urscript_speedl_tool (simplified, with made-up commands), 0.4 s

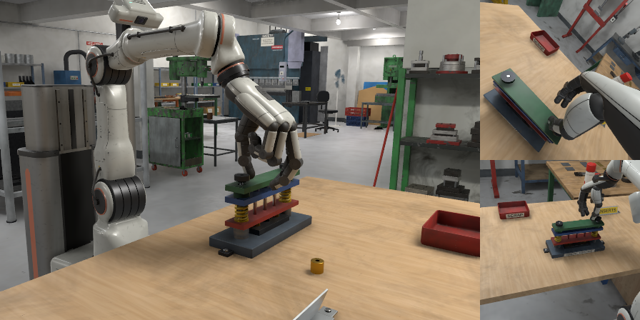R 45 188 835, -13 99 5, 92 14 -37, 39, tips 29 41 175, 34 101 178, 9 102 178, -14 57 94, -30 55 85. Base. Camera 1202, 0 19 98, 100 -1 0

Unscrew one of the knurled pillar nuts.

speedl(in_tool([-0.034, -0.049, 0.003, -0.01, 0.00, -0.01]), a=5)
rq_move(155)
set_thumb([-0.013, -0.016, 0.002])
set_index([0.000, 0.000, 0.000])
set_middle([0.000, 0.000, 0.000])
set_ring([0.000, 0.000, 0.000])
set_little([0.000, 0.000, 0.000])
set_base([-0.001, 0.000, -0.001])
